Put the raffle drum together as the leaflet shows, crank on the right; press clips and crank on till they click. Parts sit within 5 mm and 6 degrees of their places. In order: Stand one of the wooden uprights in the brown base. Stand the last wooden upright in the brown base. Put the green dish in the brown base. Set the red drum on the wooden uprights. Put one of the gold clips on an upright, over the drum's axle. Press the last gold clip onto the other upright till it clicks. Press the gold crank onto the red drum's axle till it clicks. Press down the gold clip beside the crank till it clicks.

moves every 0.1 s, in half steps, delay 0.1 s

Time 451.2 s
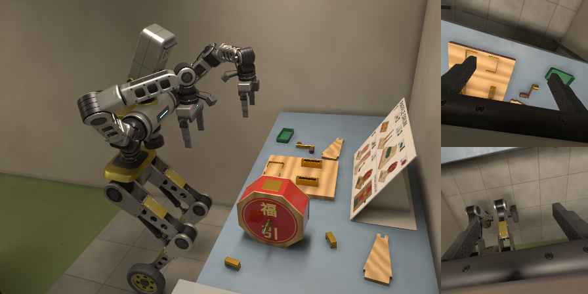C529 R466635507500600500471500404110e397595492 L515645574500600500529500596110e483602637

hold
R500496500 L500496500
R500486500e500486500 L500486500e500486500
R500474500e500472500 L500472500e500472500
R500462500e500462500 L500460500e500462500
R500452500e502458502 L500452500e498458498
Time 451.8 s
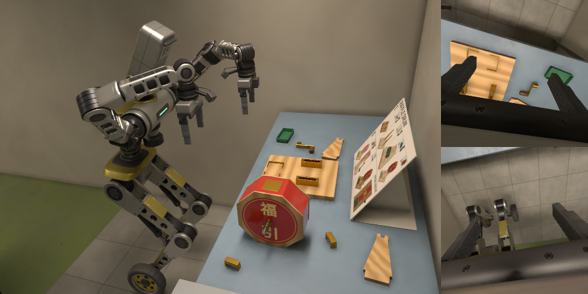C529 R466630507500600500471500404110e397590492 L515639574500600500529500596110e483597637

R500448500e501454504 L500450500e498456498
R500454500e500456502 L500454500e498458500
R500458500e500460500 L500458500e500458500
R500460500e500460498 L500460500e500458500
R500458500e500458500 L500460500e500458500
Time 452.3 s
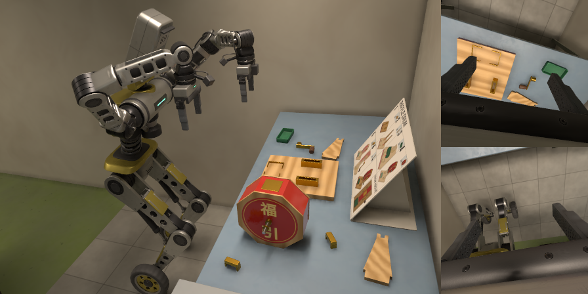C529 R466617507500600500471500404110e397578492 L515626574500600500529500596110e483585637

R500458500e500458500 L500460500e500458500
R500460500e500458500 L500460500e500460500
R500462500e500460500 L500460500e502460500
R500462500e500460500 L500460500e500460500
R500462500e500460498 L500462500e500460500
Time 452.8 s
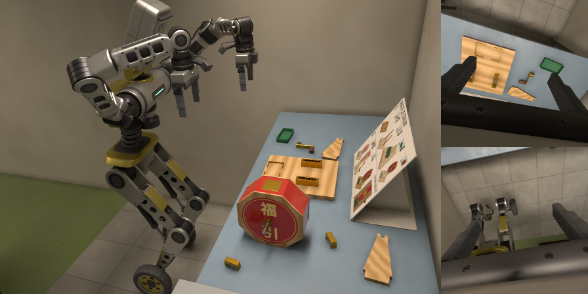C529 R466606507500600500471500404110e397567492 L515615574500600500529500596110e483574637

R500460500e500460498 L500462500e500460500
R500462500e500460498 L500464500e502460502
R500470500e499462496 L500470500e503462505
R500484500e498476498 L500484500e504476503
hold
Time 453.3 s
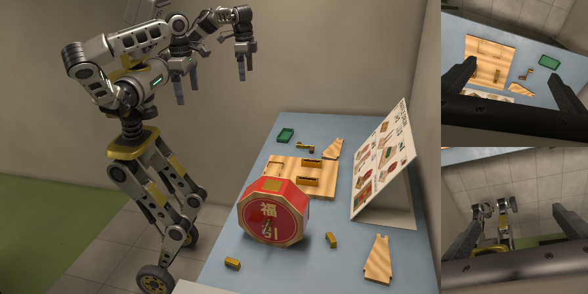C529 R465598507500600500471500404110e397557492 L515607574500600500529500596110e483564638

hold
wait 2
L500498500
B501500498
B504500492
B508500484
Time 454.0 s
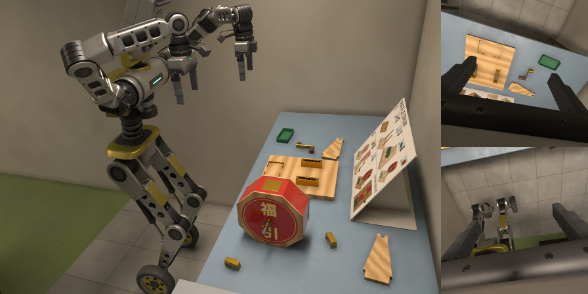C529 R465598507500600500471500404110e396557492 L515607573500600500530500596110e484565637

B512500475
L500500498 B516499467
B519499459
R498500498 B523499452
L500500498 B527499445
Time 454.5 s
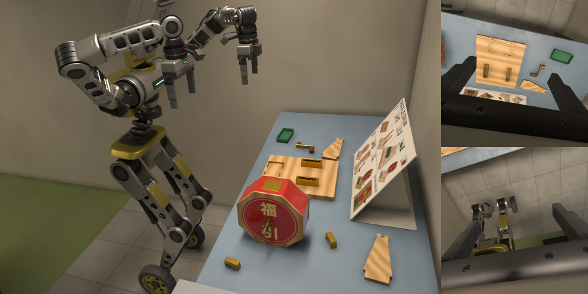C529 R461598497500600500460500408110e390558490 L518607557500600500541500591110e496565621

B530499438
R500502498 B532498433
B534497428
L498500498 B536497424
B537497421
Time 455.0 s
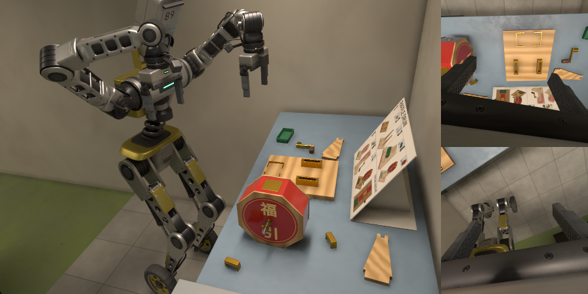C529 R449598477500600500439500421110e378558488 L519607522500600500562500579110e514565588

B539497419
B540497417
B540497416
B539497417
B538497419
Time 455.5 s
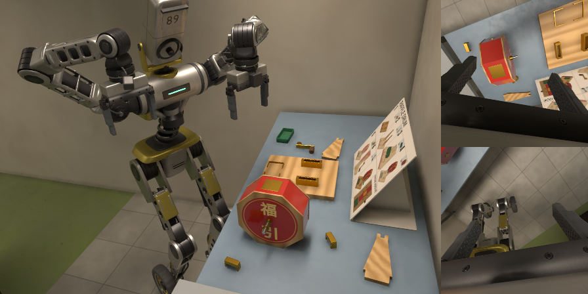C529 R428598458500600500417500444110e363558490 L508607479500600500583500556110e523565544

B537497421
B536498423
B535498427
B533498432
B530498438
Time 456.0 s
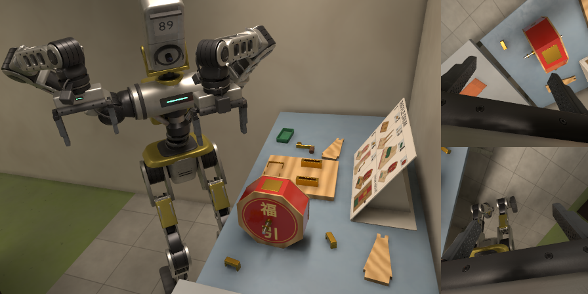C529 R404598447500600500405500469110e351558496 L486607444500600500595500530110e520565503

B526499444
B523499451
L502498502 B520499458
B516499466
L502500500 B512500474
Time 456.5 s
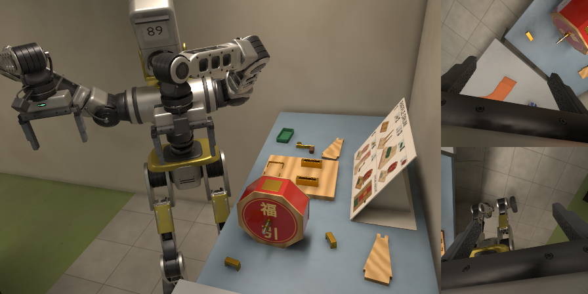C529 R386598444500600500401500488110e344558501 L467607426500600500599500512110e512565479

R502498500 B508500483
L504500501 B505500491
L502500500
hold
hold
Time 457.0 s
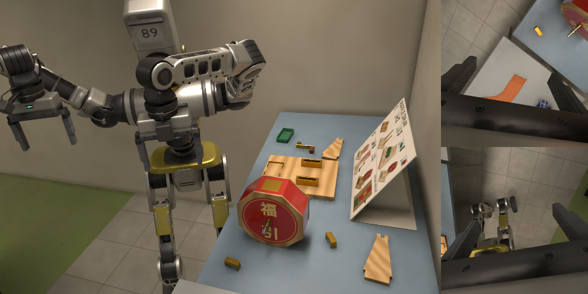C529 R382598443500600500400500492110e343557502 L462607422500600500600500508110e510565474

hold
hold
L518510501500490500462
L538520504500480500500
L554530505500470500500
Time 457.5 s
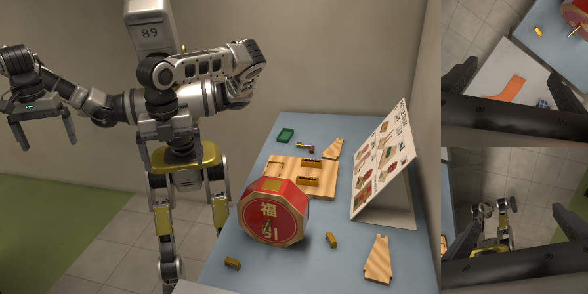C529 R382598444500600500400500492110e343557502 L465609422501600500599499513077e514565475

L562536506500464500500
L568538505500462500500
L572538506500462500500e558502520
L572540506500462500500e555502523
L570540508500460500500
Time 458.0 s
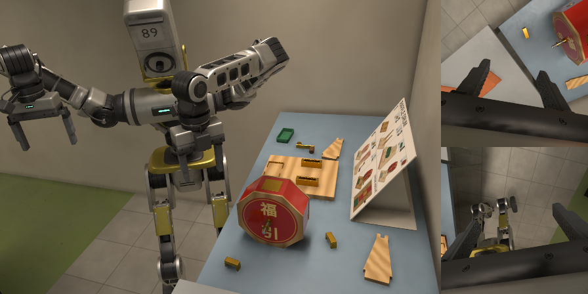C529 R383598444500600500400500492110e343557502 L483619424500600500590500544072e530566480

L570538508500460500500
L570538506500460500500
L572540506500462500500
L570540506500462500500
L570538506500460500500e548528518
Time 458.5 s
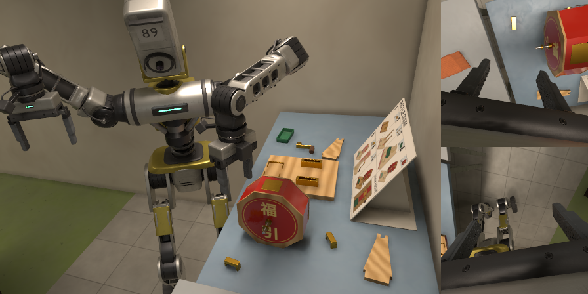C529 R383598444500600500400500492110e343557502 L501629426500600500568500574072e544570486

L570538506500460500500e550538517
L572540508502462500500e550542518
L572540506500462500500e543534521
L570540506500460498500e541538521
L570540508500460498500e539538523
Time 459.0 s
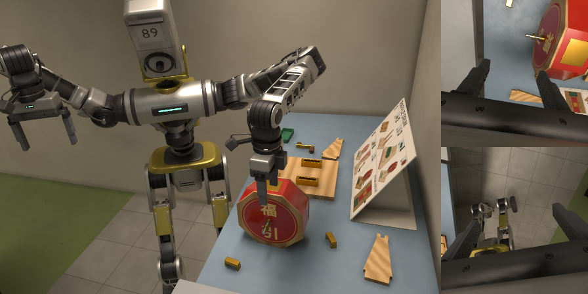C529 R383598444500600500400500492110e343557502 L521640428500600500536500593072e556580491

L572540506500462500500e536536524
L572538506500462500500e534540524
L570540506500460500500
L570540506500460500500
L570540506500462500500
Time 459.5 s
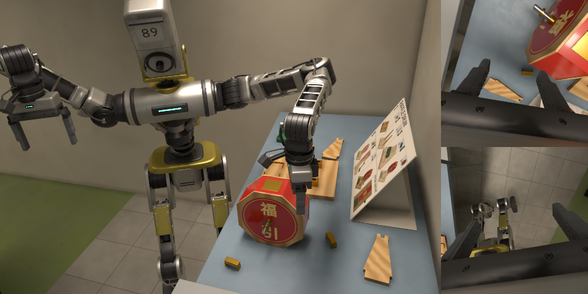C529 R383598444500600500400500492110e343557502 L539651429500600500500500600072e565589498

L570540506500462500500e521534522
L572540508500460500500
L572538508500460498500
L570538506500462498500
L570540506500462500500
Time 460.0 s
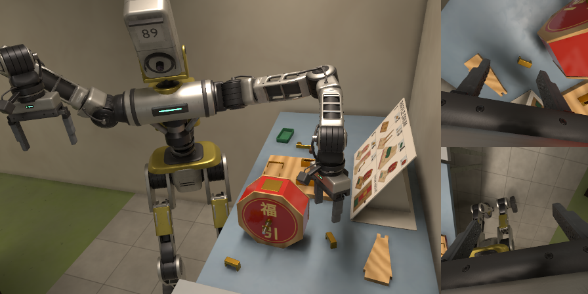C529 R383598444500600500400500492110e343558502 L559661431500600500464500593072e569597502

L572540506500460500500
L570538506498460500500
L570538506498462500500
L570540508500462500500
L570540508500460498500
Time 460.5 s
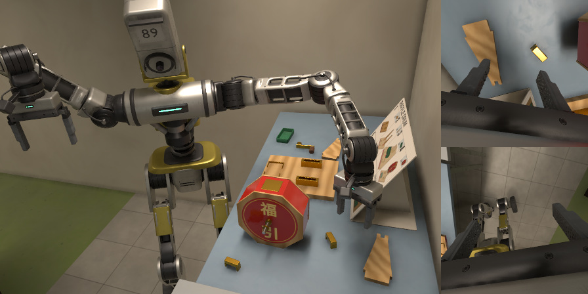C529 R383598444500600500400500492110e343558502 L578672433499600500433500574072e570602503

L570540506500460498500
L568546505500462500500
L562554504500468500500
L542556503500478500500
L522552502498488498500
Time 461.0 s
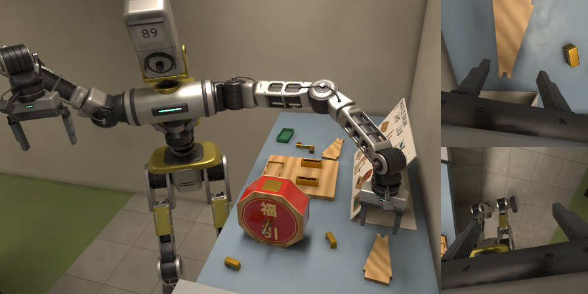C529 R383598444500600500400500492110e343558502 L595685435500600500412499548072e568609498

L508532499
L502510500500498500500
L500500500
hold
L500502500
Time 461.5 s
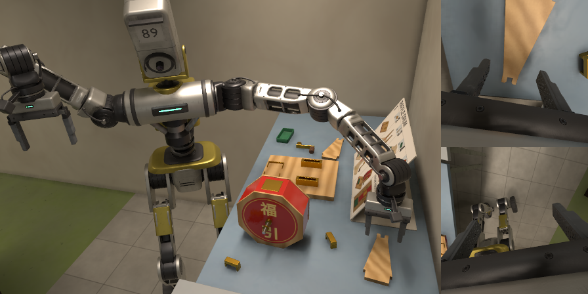C529 R383598444500600500400500492110e343558502 L597690435500600500410500544072e567611497

L500516500
L500532502
L500542502
L500542502
L500540500
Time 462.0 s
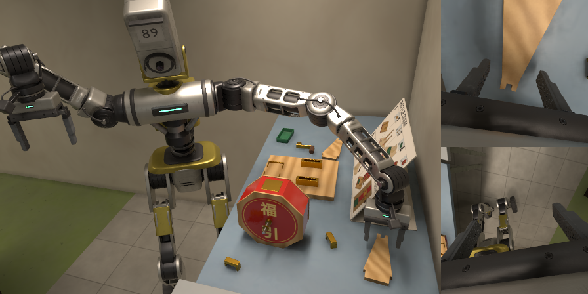C529 R383598444500600500400500492110e343558502 L597698436500600500410500545072e566616495

L498534500
L500520500
hold
hold
L498500500500502500460
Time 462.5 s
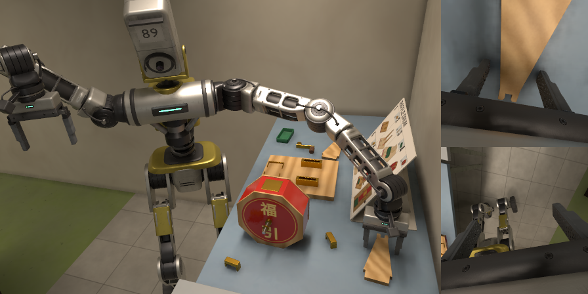C529 R383598444500600500400500492110e343558502 L597703436500600500410500545072e565619493

L500500500500500500460
L500500500500500500460
L500500500500500500490
L500500500500500500490
L500500500500500500490
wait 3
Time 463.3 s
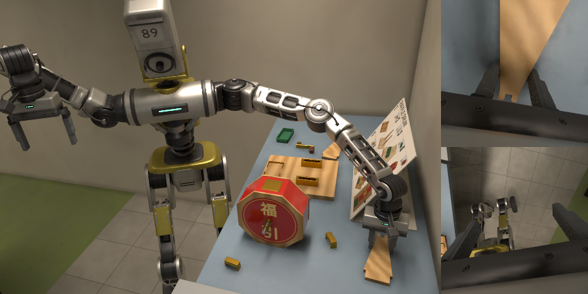C529 R383598444500600500400500492110e343558502 L597703436500600500411500545043e565619493

hold
L498472500
L494442499502498500500
L482420501505490505500
L465414502509482510500
L449414502514476514500
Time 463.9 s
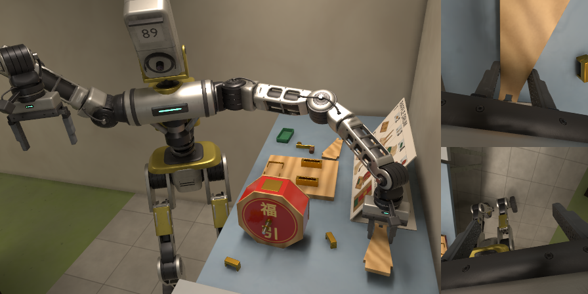C529 R383598444500600500400500492110e343558502 L593688436497600503408496539043e567610497

L439420502517472517500
L431426501517470519500
L429430502517470519500
L426432504519470519500
L422436505519472519500
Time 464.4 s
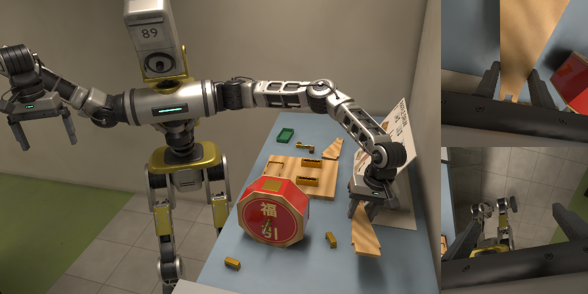C529 R383598444500600500400500492110e343558502 L575668436478596515403476510043e567603496

L418438506521472522500e494478497
L415440508521472522500e496480497
L412442507521474522500e496480499
L407444509521476522500e500490502
L403446508523476522500e499494504
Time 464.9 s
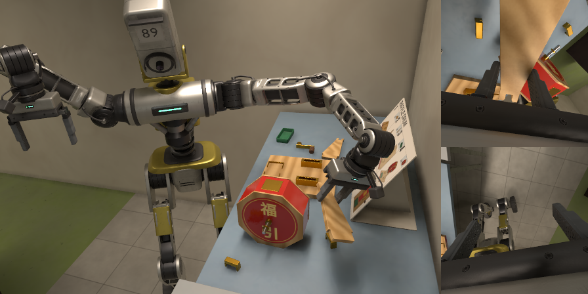C529 R383598444500600500400500492110e343557502 L549650438453585525412457478043e566599496

L401450510523476522500e500492502
L397452509523476522500e500492502
L393454508523476522500e500494500
L391458510525476522500e500496500
L389462510524478524500
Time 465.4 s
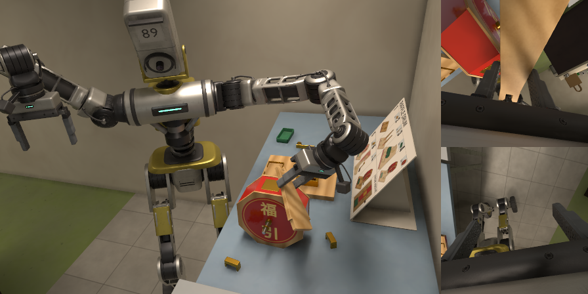C529 R383598444500600500400500492110e343557502 L523639440434569529427450453043e566597496

L387464509525478522500
L385468509525480522500
L383474507525480522500
L385478507527480521500e490502484
L386482505527482521500e486502477
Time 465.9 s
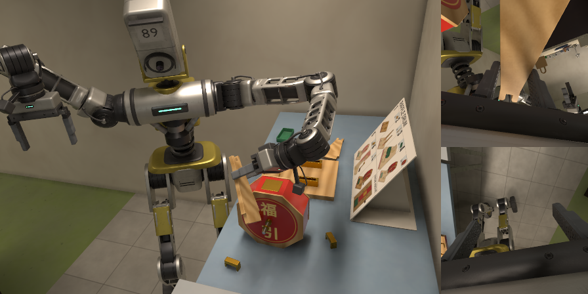C529 R383598444500600500400500492110e343558502 L490631443415545529450453427043e564597494

L384488505527482521500e482504473
L384494503527482519500
L386496503528484517500
L386502501530484517500
L385508499532484517500
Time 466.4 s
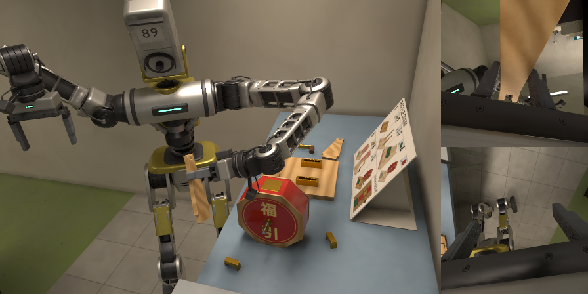C529 R383598444500600500400500492110e343557502 L462629444406524526467466412043e558600484

L387516497532484515500
L389520496532486514500
L393524494530486513500
L400526491531486511500e441546456
L416524492525488508500
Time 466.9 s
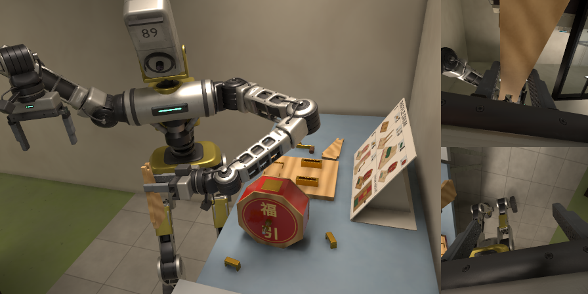C529 R383598444500600500400500492110e343557502 L433634443402505519481491402043e545611472

L439520492517492507500
L466512494510496504500
hold
hold
hold
B497500503
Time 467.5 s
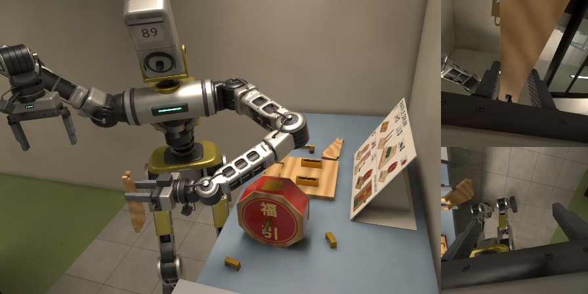C529 R383598444500600500400500492110e343557502 L424636442401501516484499401043e539616468

B490500511
B480500524
R502498502 B470499537
L502498502500498500500 B460498548
B451497557
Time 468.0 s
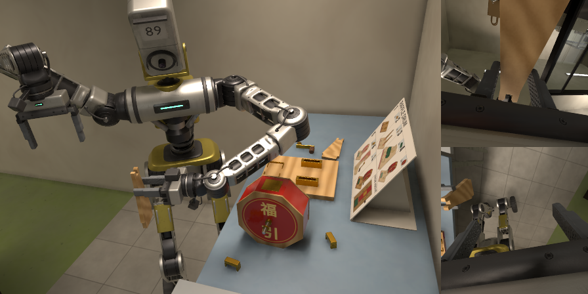C529 R390598448500600500401500484110e346557504 L432636450400501507493499400043e545616491

R502498502 L502498502 B444497565
B440496571
B437496576
B435495578
B435495577
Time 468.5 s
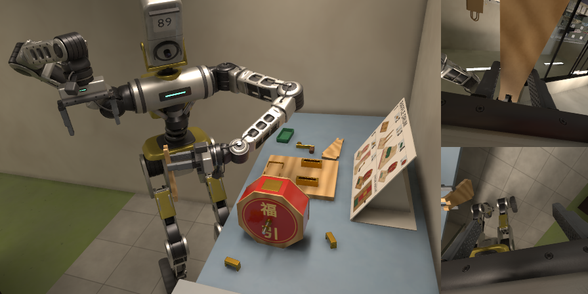C529 R410598468500600500409500459110e353557511 L449636481402501481519499402043e548616551

B437495575
B441496570
B447497564
B454498555
B462498546
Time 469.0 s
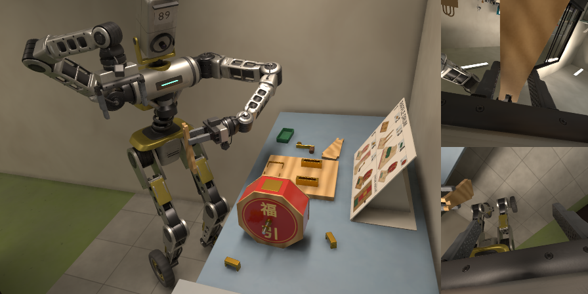C529 R423597492500600500422500437110e358557518 L458636515410501456544499410043e536616606

R498502498 B472499534
L498502498 B482499522
B493500510
R498502498 B503500508
L500500498 B514501516
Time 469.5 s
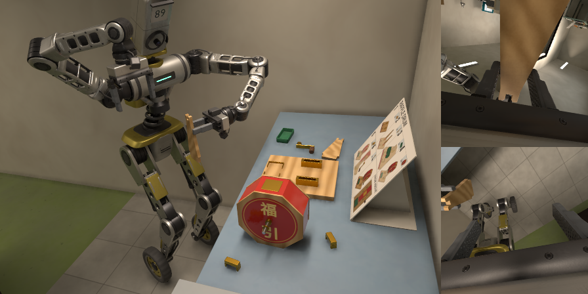C529 R426598501500600500429500430110e359557520 L459636527415501448552499415043e530616621

R502500498 B524501529
R506500499 B534501542
B542502553
R504502499 B549503562
L504500501 B554504569
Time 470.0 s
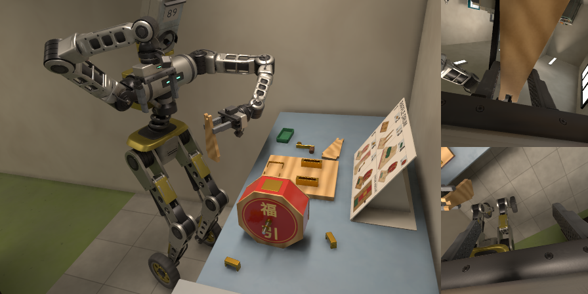C529 R455598493500600500439500420110e390557500 L484636523423501436564499423043e543616628

B558504575
B560504577
B560504577
B558504574
B555504570
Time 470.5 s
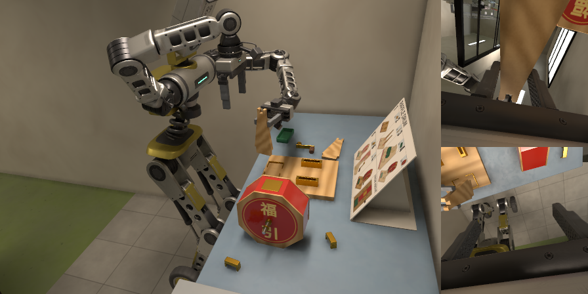C529 R513598490500600500464500407110e449557479 L532636528444501417583499444043e559616644

B550503564
B543503555
B535502544
B526501533
R496498499 B515500521
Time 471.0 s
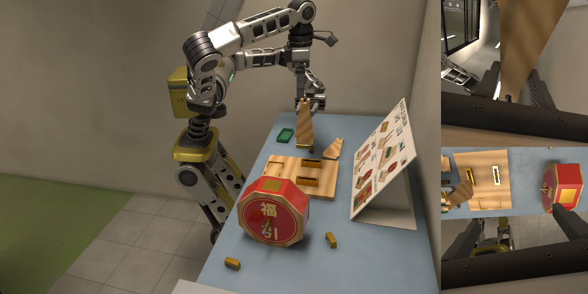C529 R555598499500600500484500401110e491557475 L566636540462501407593499462043e568616658

L496500497
R494498499
hold
hold
hold
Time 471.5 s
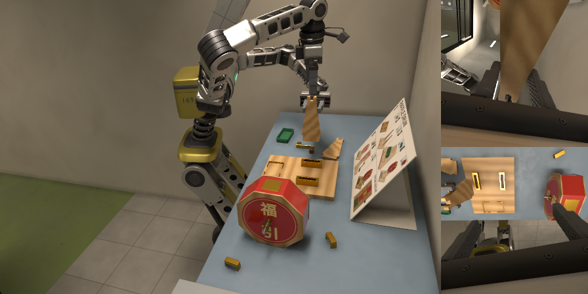C529 R559598501500600500486500401110e493557475 L569636541465501406593499465043e568616659

hold
R498502498 L500504500
R495520491 L503526505
R493538483 L507552509
R489556472 L509570510498498500500
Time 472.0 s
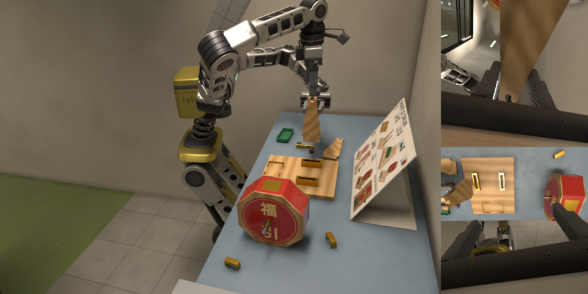C529 R558601499500600500486500401110e492559472 L570640542465501406594499465043e568620659

R485568467 L507576507
R482576462 L503570505
R482578461 L502558502
R484576463 L500534500
R485570467
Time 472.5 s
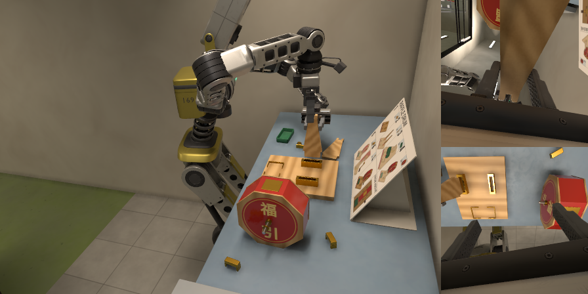C529 R554620490500600500486500401110e487572463 L571658543465500406594498465043e566630657

R486556473 L500500500
R489540480
R496522489
hold
hold
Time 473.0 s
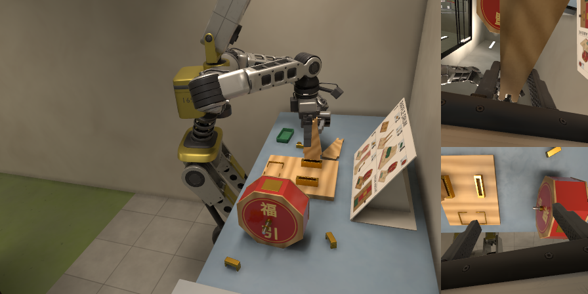C529 R552631485500600500486500401110e485578459 L571658543465500406594498465043e566630657

hold
hold
L498508502
L498518502
L498522502
L498520500
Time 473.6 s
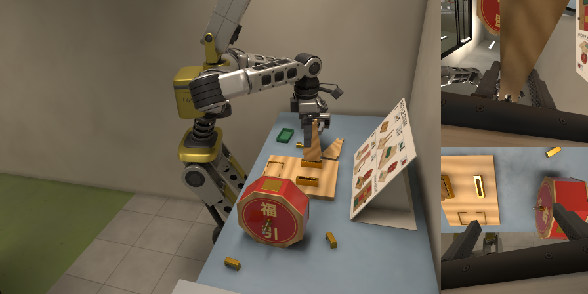C529 R552631485500600500486500401110e485578459 L571661544466500406594498466043e566632657

hold
L500504500
hold
hold
L500516500
L500530500
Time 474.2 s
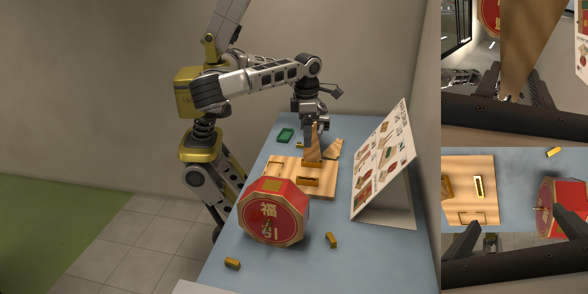C529 R552631485500600500486500401110e485578459 L571664544465500406594498465043e565633656

L500524500
hold
hold
L500500500502500500525
L501500504
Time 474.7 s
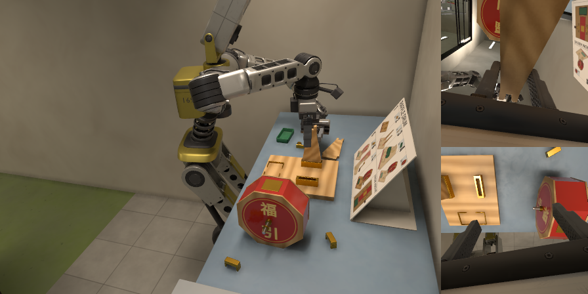C529 R552631485500600500486500401110e485578459 L571667544465500406594499465057e565635655

L510498526
L522500550500500500492
L535506567509502495500
L545512570520504491500
L552516566529506487500
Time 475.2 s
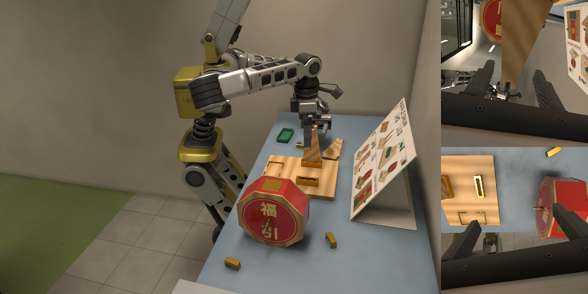C529 R552631485500600500486500401110e485578459 L577668557464508407593498464060e564629663

L553520558533508485500e514436500
L554520554535508484500
L554520554535508484500
L554522556533508483500
L554522556533508483500
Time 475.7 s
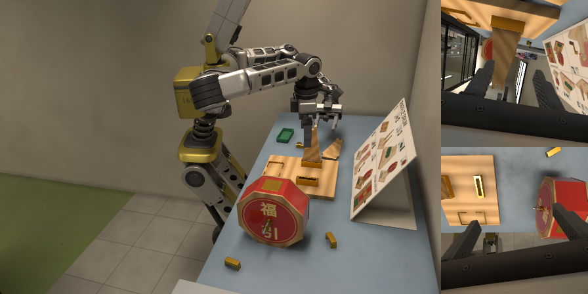C529 R552631485500600500486500401110e485578459 L592673572462541417590497457060e567615661

L556520554535506484500
L555520556536506482500
L555520556536508482500e508482475
L555520558535508484500e506496479
L554526556533506485500e506504475
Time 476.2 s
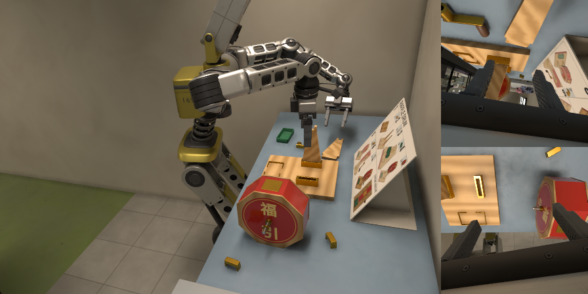C529 R552631485500600500486500401110e485578459 L607679588466571438587499450060e569609655

Re498502500 L548534551531506485500e507514473
L534544536522504490500e506528475
L519548519511502494500
L507534509505502497500
hold
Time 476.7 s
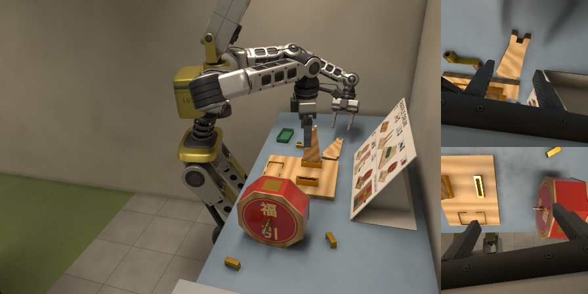C529 R552631485500600500486500401110e485578459 L615689596470583452585500447060e570614649

hold
hold
L502518500
L502534500
R500500500 L500544498
L500542498
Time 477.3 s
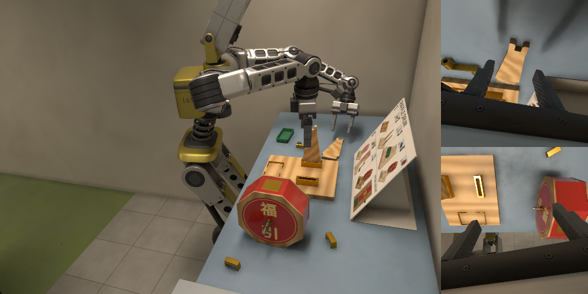C529 R552631485500600500486500401110e485578459 L615693596470583453585500447060e570619647

L500540500
L500534500
L500520500
L500508500
hold
